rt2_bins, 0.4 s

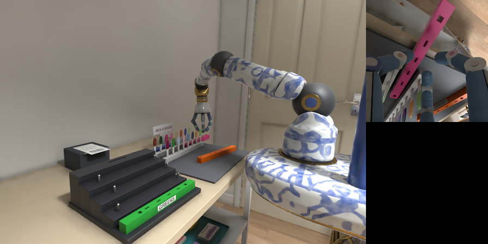R 569 -280 74, -8 0 -100, -100 -2 8, 33, tips 0 -30 145, 19 11 145, -19 11 144. Base. Camera 28 758 325, 53 -83 -18, -84 -55 3

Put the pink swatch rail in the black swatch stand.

0 128 128 125 128 129 126 177 128 130 128 128 127 128 128 129 128 128 128 128
